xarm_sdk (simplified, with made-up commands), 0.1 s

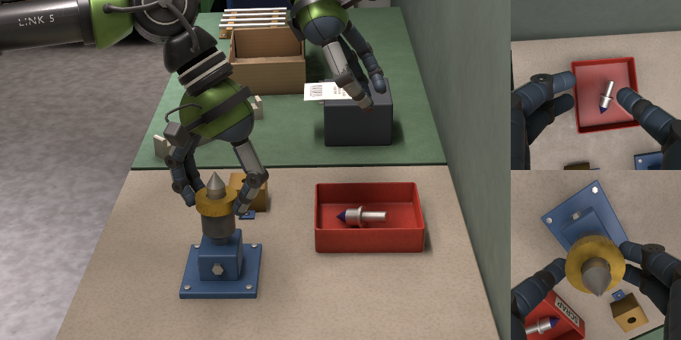R 555 84 110, -9 1 -100, -99 8 9, 44, tips 0 -33 145, 12 28 146, -12 29 146. L 679 283 183, 51 5 -86, 18 -98 5, 37, tips 0 28 145, 12 -26 147, -12 -27 147. Camera 998 -705 598, -39 80 -45, 91 42 -5
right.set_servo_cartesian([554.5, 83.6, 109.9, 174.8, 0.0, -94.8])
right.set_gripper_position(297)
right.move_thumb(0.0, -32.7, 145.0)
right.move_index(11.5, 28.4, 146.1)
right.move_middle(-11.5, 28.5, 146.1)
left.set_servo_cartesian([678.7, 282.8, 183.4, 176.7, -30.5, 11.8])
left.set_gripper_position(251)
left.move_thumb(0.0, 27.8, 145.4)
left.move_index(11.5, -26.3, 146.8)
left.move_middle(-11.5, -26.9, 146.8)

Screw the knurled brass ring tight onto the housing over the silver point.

right.set_servo_cartesian([554.0, 83.4, 111.1, 175.4, -0.4, -127.1])
right.set_gripper_position(198)
right.move_thumb(0.0, -20.1, 143.2)
right.move_index(11.5, 22.5, 145.3)
right.move_middle(-11.5, 21.7, 145.2)
left.set_servo_cartesian([678.2, 282.8, 183.7, 176.7, -30.5, 11.8])
left.move_thumb(0.0, 27.4, 145.6)
left.move_index(11.5, -26.7, 146.9)
left.move_middle(-11.5, -27.4, 146.7)
